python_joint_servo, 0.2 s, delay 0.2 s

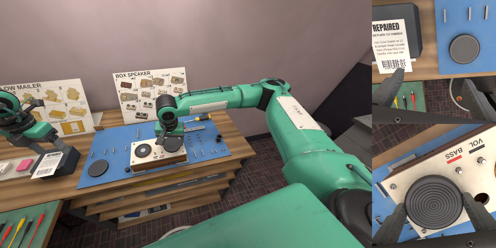R joints 88 31 -92 115 83 -89 -76, 500 -79 102, 7 -3 -100, 34 94 0, 80. L joints 122 59 -122 109 -76 81 25, 539 343 181, -1 0 -100, -33 -94 0, 84. Torso joints 580. Base. Camera 133 -25 574, 68 -23 -70, -32 -95 0
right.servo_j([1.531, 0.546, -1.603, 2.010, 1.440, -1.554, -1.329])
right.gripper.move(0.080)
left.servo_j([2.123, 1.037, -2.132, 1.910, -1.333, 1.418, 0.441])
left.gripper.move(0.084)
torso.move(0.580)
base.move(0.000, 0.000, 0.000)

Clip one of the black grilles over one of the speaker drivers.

right.servo_j([1.530, 0.547, -1.603, 1.999, 1.439, -1.553, -1.341])
right.gripper.move(0.070)
